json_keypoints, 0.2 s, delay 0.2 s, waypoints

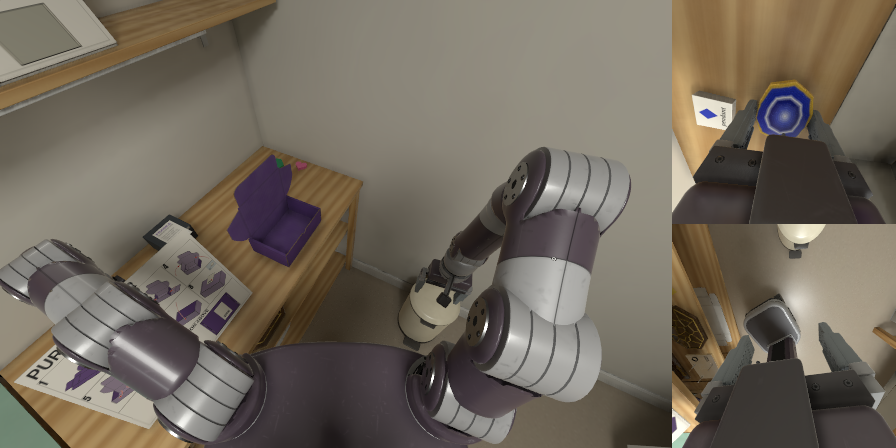R 311 -280 135, 0 0 -100, -33 -94 0, 94. L 307 628 40, 0 -1 -100, -45 -89 1, 73. Base. Head 0 52. Camera 17 2 822, 61 0 -79, 0 -100 0
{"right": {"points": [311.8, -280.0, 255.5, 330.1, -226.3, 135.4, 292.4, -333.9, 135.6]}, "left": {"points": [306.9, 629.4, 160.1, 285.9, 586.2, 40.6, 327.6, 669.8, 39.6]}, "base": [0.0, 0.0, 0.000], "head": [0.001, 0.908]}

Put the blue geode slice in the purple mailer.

{"right": {"points": [311.6, -280.5, 255.5, 330.0, -226.5, 135.5, 292.2, -334.0, 135.5]}, "left": {"points": [317.0, 624.3, 170.1, 297.8, 586.4, 50.3, 335.8, 661.0, 49.9]}, "base": [-0.3, 0.5, -0.002], "head": [0.006, 0.898]}
